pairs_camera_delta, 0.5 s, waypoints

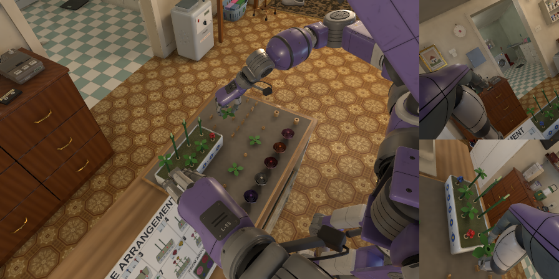R 63 -98 992, 2 48 88, -96 26 -12, 14, tips 15 25 124, 15 66 125, 6 43 70, -10 40 63. L -8 102 440, -17 22 96, 63 77 -6, 96, tips 15 12 123, 21 -106 124, 4 -106 125, -13 -107 122. Base. Camera 909, -7 -62 -78

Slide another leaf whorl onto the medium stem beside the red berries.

R: position x=-98 y=-5 z=-11 rotation rx=+0.5 ry=+1.5 rz=+2.5 grip=-4 thumb thumb_x=+0 thumb_y=+2 thumb_z=+0 index index_x=+0 index_y=-3 index_z=-1 middle middle_x=+0 middle_y=+0 middle_z=+0 ring ring_x=+0 ring_y=+0 ring_z=+0 | L: position x=+0 y=+0 z=+0 rotation rx=+0.1 ry=+0.0 rz=+0.0
